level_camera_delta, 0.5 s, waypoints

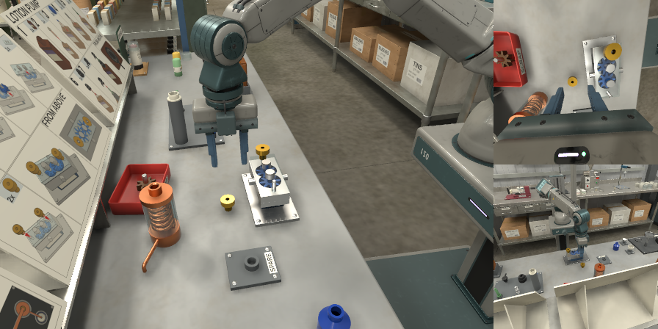R -48 377 561, 1 100 1, 100 -1 10, 46. Base. Camera 1296, -2 57 82, 100 4 0

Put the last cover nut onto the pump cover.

R490525488499375499500
